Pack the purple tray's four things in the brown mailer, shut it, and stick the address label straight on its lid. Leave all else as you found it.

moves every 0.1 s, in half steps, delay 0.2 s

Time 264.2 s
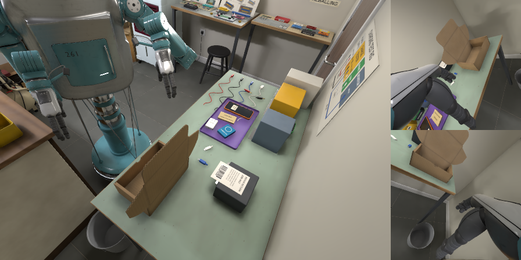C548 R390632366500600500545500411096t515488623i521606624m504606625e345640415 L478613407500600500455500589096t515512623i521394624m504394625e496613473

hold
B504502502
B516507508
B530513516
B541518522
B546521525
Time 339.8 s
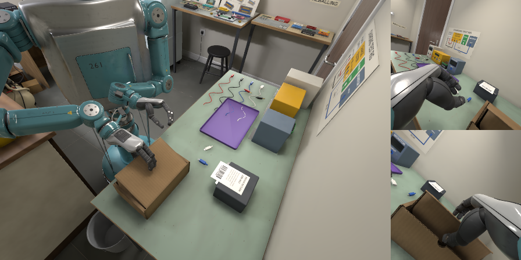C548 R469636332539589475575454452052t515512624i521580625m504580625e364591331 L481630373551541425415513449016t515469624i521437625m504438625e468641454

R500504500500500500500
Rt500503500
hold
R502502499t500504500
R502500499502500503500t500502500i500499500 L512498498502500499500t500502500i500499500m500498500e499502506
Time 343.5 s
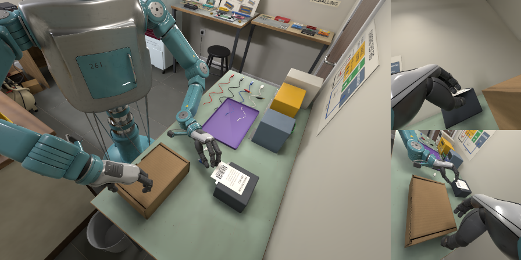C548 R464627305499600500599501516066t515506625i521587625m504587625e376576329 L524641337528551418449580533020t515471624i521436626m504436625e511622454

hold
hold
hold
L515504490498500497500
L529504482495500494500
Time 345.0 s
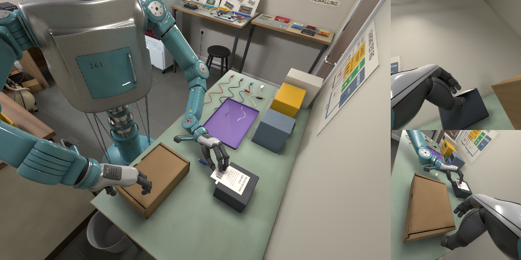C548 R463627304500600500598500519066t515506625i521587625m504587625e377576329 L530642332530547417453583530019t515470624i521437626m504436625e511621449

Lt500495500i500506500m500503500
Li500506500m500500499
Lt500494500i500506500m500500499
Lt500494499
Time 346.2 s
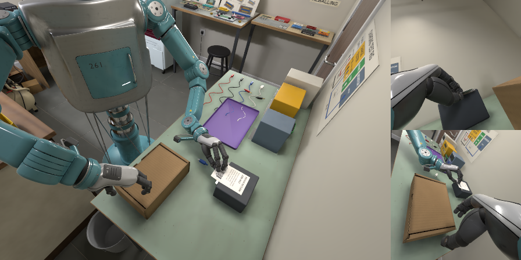C548 R463627304500600500598500519066t515506625i521587625m504587625e377576329 L530641332530546417453583529000t515459624i521448625m504443625e511621449

L487442510496500495500t501492497m500502499e518488513
L488436507495500494500t501494499i500507498m500501500e520484509
L489436506494500492500t501494498
L489442506495500494500
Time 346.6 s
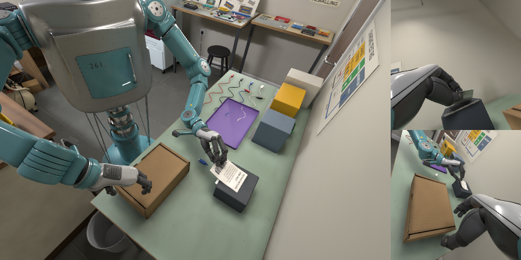C548 R463627305500600500598500519066t515506625i521587625m504587625e377576329 L528632334531545416455584529000t515458623i521449625m504445624e514619452

L494460505496500495500
L498482501
hold
hold
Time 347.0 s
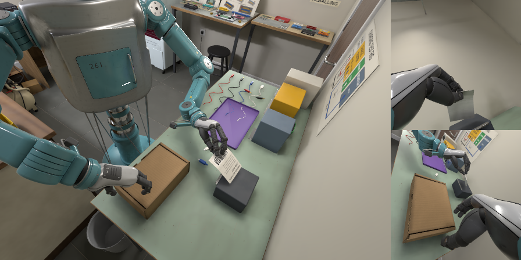C548 R463627304500600500598500519066t515506625i521587625m504587625e377576329 L526620335533541415459587526000t515459624i522449625m504444625e516617453

hold
Rt500504500i500495500m500495500 L473498498498500501500
L445498498497500502500
Rt500504500i500495500 L419498498494498505500e471524482
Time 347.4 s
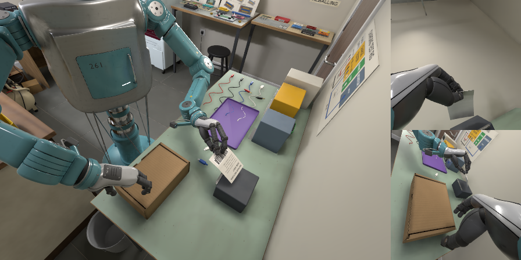C548 R463627304500600500598500519066t515506625i521587625m504587625e377576329 L527620335533541415459587526000t515459624i522449625m504444625e516617453

Rt500504500i500495500m500495500 L405496496492498506500e462528474
Rt500504500i500495500m500495500 L397498495493498508500e452534472
Rt500504500i500495500 L394502495493498508500e442534469
Rt500504500i500495500m500495500 L394504495491498507500e437532469
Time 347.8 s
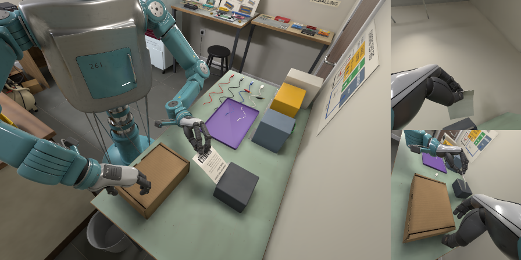C548 R463627304500600500598500519056t515510625i521582625m504582625e377576329 L511619334532538413456587522000t515459624i522449625m504444625e510622450

Rt500504500i500495500m500495500 L394506495491498507500e434530468
Rt500504500i500495500 L395508497492498506500
Rt500504500i500495500m500496500 L399510496492500506500
Rt500505500i500495500m500496500 L418510496495500507500
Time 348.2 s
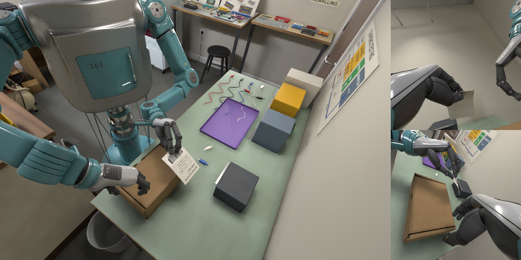C548 R463627304500600500598500519045t515515625i521576625m504575625e377576329 L488619333531535412451585516000t515459624i522449625m504444625e497629443

Rt500505500i500495500m500496500 L442508498497500505500
Rt500505500i500495500m500496500 L470506498
Rt500505500i500495500m500496500 L492502499
Rt500505500i500495500m500496500
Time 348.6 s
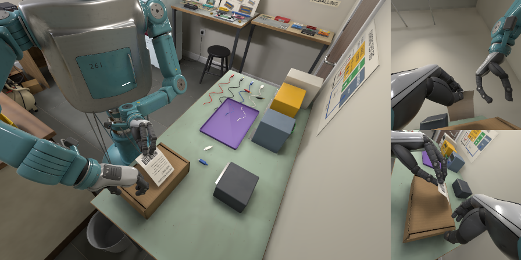C548 R463627304500600500598500519035t516520625i521570625m504570625e377576329 L470621333530532410447584512000t515459624i522449625m504444625e484633438

Rt500505500i500495500m500496500
Rt499505500i500495500m500496500
Rt499505500i500495500m500496500
Rt500505500i500495500m500496500
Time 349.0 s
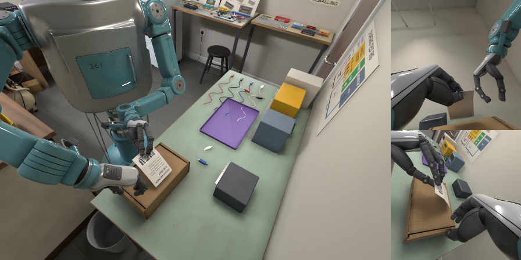C548 R463627304500600500598500519024t516525625i521564625m504566625e377576329 L469621333530532410447584512000t515459624i522449625m504444625e483633438

Rt500505500i500495500m500496500
Rt500505500i500494500m500496500
Rt500505500i500494500m500496500
Rt500506500i500494500m500495500
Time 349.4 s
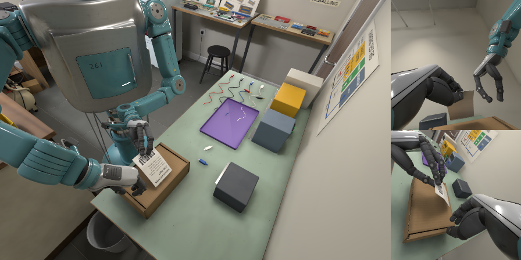C548 R463627304500600500598500519013t515531625i521558626m504561625e377576329 L469621332530532410447584512000t515459624i522449625m504444625e483633438

Rt500506499m500495500
R501500502t500506499m500495500 L498502501
R516506513t500505500m500495500 L497522502498498501500i499507497
R531512529500502500500 L495544504
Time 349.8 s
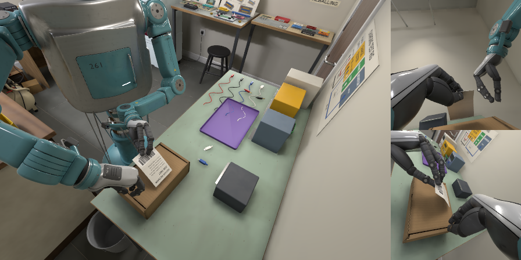C548 R463627304500600500598500519001t515537625i521552626m504556625e377576329 L469621332530532410447584512000t515459624i522449625m504444625e483633438

R541516539t500502500i500497499m500499500 L495552504500498503500e490504503
R548516544500504500500t501506498i500495498m500498499 L494548505502498506500
R548516544t500503499i500497499m500499500e530498509 L494542505506498508500
R548516544499504498500t500504499i499497499m500499500 L492536506507500509500
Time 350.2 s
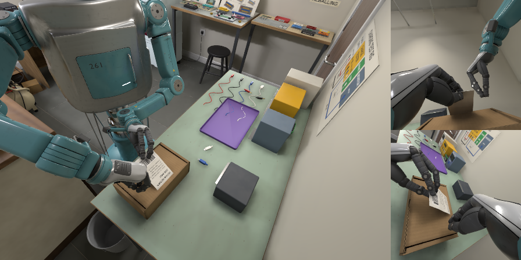C548 R469629310500600500598500518000t515540625i521551626m504551625e380577330 L468629333531532410446583511000t515459624i522450625m504444625e482634439

R545518541499504498500t500504499 L495522504
R539524536t501503499
R523530523500502500500i500497499
R509532508
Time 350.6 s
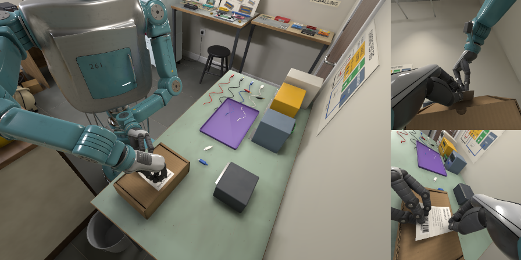C548 R479633319500600500599500515000t515541625i521551626m504550625e387578332 L467636334529537412441580514000t515459624i522450625m504444625e479635440

R501528502
R500520500
R500518500t501512495i499492496m500497498
Rt503523490i498485493m500493496
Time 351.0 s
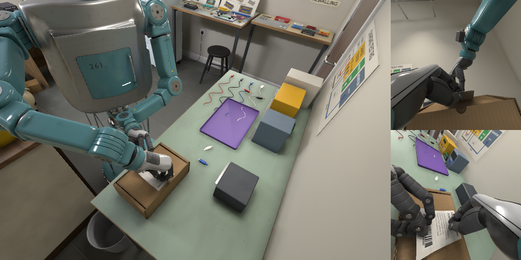C548 R482639322500600500599500514000t515541625i521551626m504550625e391581334 L467636334529537412441580514000t515459624i522450625m504444625e479635440

Rt504532484i498479489m501491495
Lt503492498m501502499
Ri497482490 Lt502494498i499505498m501501499
Ri498481490 L500500500t501498499i500502499m500501499
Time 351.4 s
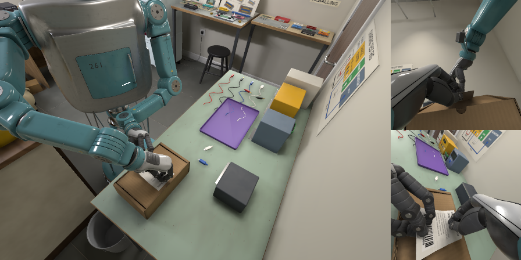C548 R482639322500600500599500514000t514543623i522548625m504548623e391581334 L467636334529537412441580514000t515460624i522450625m504444625e479635440

L500496500t500501500i500499500m499500500
L501494502t500501500i500499500m499499500
L501494502t500502500i500498500m500498500
L501494502t500502500i500497500m500497500
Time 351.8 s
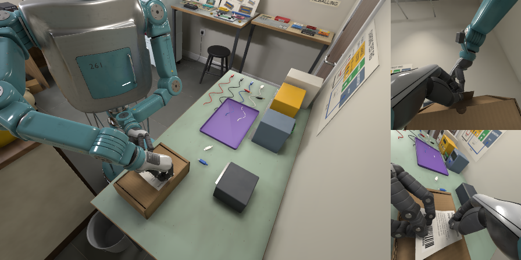C548 R483639322500600500599500514000t514544623i521548625m505548624e391581334 L467636334529537412441580514000t515460624i522450625m504444625e479635440

L501494502t500505500i500493500m500494500
L501494502t501506499i500491500m500497500
Lt501506499
Lt502504499
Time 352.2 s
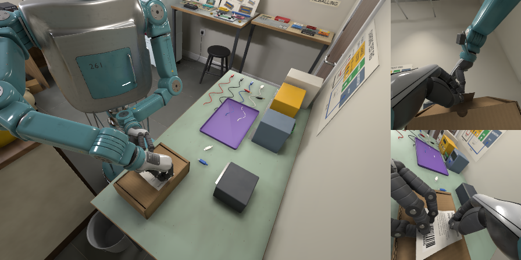C548 R483639322500600500599500514000t514544623i521548625m505548624e391581334 L467635335529537412441580514006t514464624i521446625m504440625e480635440

hold
L497498502t503501500
hold
Lt503500501
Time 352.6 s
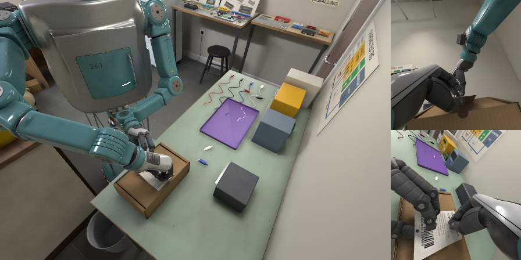C548 R483639322500600500599500514000t514544623i521548625m505548624e391581334 L467634335530537412441580514017t514471624i522439625m504439625e480635440

L497500502t504499501
L496500501
Lt503498500
L497498500t503499500
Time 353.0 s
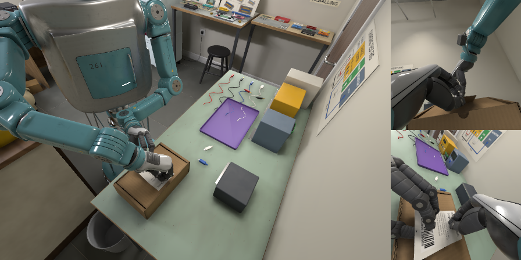C548 R483639322500600500599500514000t514544623i521548625m505548624e391581334 L467634335530537412441580514016t515470624i522439625m504439625e480635441

hold
L497500500t503499500
L497500500
hold
